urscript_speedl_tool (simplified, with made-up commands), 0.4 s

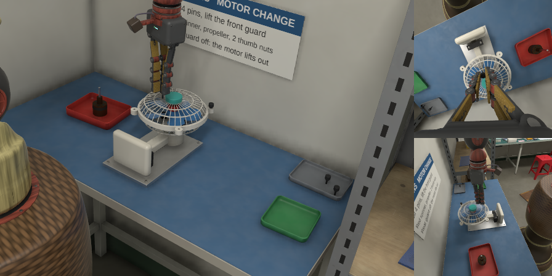R -55 571 1106, 0 100 1, -61 -1 79, 11. Base. Camera 1565, 5 54 84, 100 -9 0

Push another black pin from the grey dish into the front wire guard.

speedl(in_tool([0.097, 0.122, 0.070, 0.00, 0.00, 0.13]), a=5)
rq_move(255)
set_base([0.000, 0.000, 0.000])
